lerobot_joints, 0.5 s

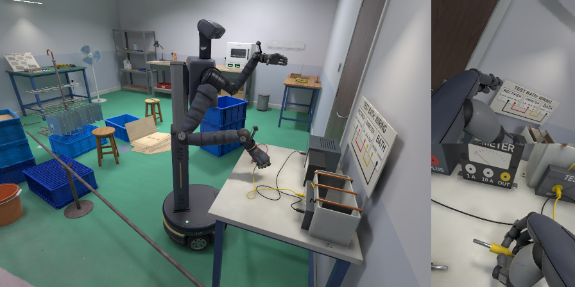R joints -33 15 36 125 35 -66 32, 320 -422 63, 18 35 -92, 73 -68 -11, 2, tips 18 34 106, 19 58 108, 7 43 68, -10 40 60, -21 40 54. L joints 53 24 -14 109 82 -64 54, 524 43 553, -16 -95 -26, -93 24 -27, 96, tips 15 12 123, 21 -106 124, 4 -106 125, -13 -107 122, -28 -104 102. Torso joints 773. Base. Camera -119 -1410 699, 16 88 -44, 99 -16 4
{"right_j1.pos": -32.9, "right_j2.pos": 14.7, "right_j3.pos": 36.0, "right_j4.pos": 125.3, "right_j5.pos": 34.6, "right_j6.pos": -65.6, "right_j7.pos": 32.1, "right_grip.pos": 2, "right_thumb_x.pos": 18.0, "right_thumb_y.pos": 33.9, "right_thumb_z.pos": 106.0, "right_index_x.pos": 18.5, "right_index_y.pos": 57.5, "right_index_z.pos": 107.9, "right_middle_x.pos": 6.5, "right_middle_y.pos": 43.4, "right_middle_z.pos": 67.7, "right_ring_x.pos": -9.8, "right_ring_y.pos": 39.9, "right_ring_z.pos": 60.1, "right_little_x.pos": -20.8, "right_little_y.pos": 40.0, "right_little_z.pos": 54.3, "left_j1.pos": 52.5, "left_j2.pos": 24.1, "left_j3.pos": -13.9, "left_j4.pos": 109.1, "left_j5.pos": 82.3, "left_j6.pos": -64.1, "left_j7.pos": 54.4, "left_grip.pos": 100, "left_thumb_x.pos": 15.0, "left_thumb_y.pos": 12.0, "left_thumb_z.pos": 123.1, "left_index_x.pos": 21.1, "left_index_y.pos": -105.6, "left_index_z.pos": 124.2, "left_middle_x.pos": 4.0, "left_middle_y.pos": -106.2, "left_middle_z.pos": 125.3, "left_ring_x.pos": -12.6, "left_ring_y.pos": -106.9, "left_ring_z.pos": 121.5, "left_little_x.pos": -28.1, "left_little_y.pos": -104.4, "left_little_z.pos": 102.2, "t1.pos": 772.9, "forward.pos": 0.0, "left.pos": 0.0, "turn_left.pos": 0.0}

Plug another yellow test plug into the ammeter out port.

{"right_j1.pos": -20.2, "right_j2.pos": 12.4, "right_j3.pos": 34.5, "right_j4.pos": 122.9, "right_j5.pos": 20.7, "right_j6.pos": -78.3, "right_j7.pos": 50.9, "right_grip.pos": 0, "right_thumb_x.pos": 18.9, "right_thumb_y.pos": 40.6, "right_thumb_z.pos": 103.2, "right_index_x.pos": 19.5, "right_index_y.pos": 50.7, "right_index_z.pos": 103.7, "right_middle_x.pos": 6.6, "right_middle_y.pos": 43.9, "right_middle_z.pos": 63.5, "right_ring_x.pos": -9.9, "right_ring_y.pos": 40.9, "right_ring_z.pos": 57.4, "right_little_x.pos": -20.9, "right_little_y.pos": 40.0, "right_little_z.pos": 52.0, "left_j1.pos": 52.6, "left_j2.pos": 24.1, "left_j3.pos": -13.9, "left_j4.pos": 109.1, "left_j5.pos": 82.4, "left_j6.pos": -64.1, "left_j7.pos": 54.5, "left_grip.pos": 100, "left_thumb_x.pos": 15.0, "left_thumb_y.pos": 12.0, "left_thumb_z.pos": 123.1, "left_index_x.pos": 21.1, "left_index_y.pos": -105.6, "left_index_z.pos": 124.2, "left_middle_x.pos": 4.0, "left_middle_y.pos": -106.2, "left_middle_z.pos": 125.3, "left_ring_x.pos": -12.6, "left_ring_y.pos": -106.9, "left_ring_z.pos": 121.5, "left_little_x.pos": -28.1, "left_little_y.pos": -104.4, "left_little_z.pos": 102.2, "t1.pos": 772.2, "forward.pos": -0.1, "left.pos": 0.0, "turn_left.pos": 0.0}
